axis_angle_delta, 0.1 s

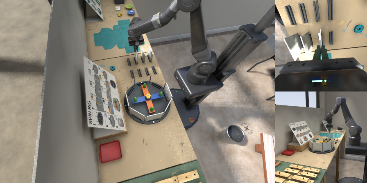R 441 -350 145, 0 0 -100, 99 -11 0, 4. Base. Camera 692 405 917, -17 -45 -88, -95 31 2

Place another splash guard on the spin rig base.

position: 1.9 3.8 2.2; rotation: 0.01 0.01 -1.00 6.0; gripper: 0.0
base: 0.0 0.0 0.0
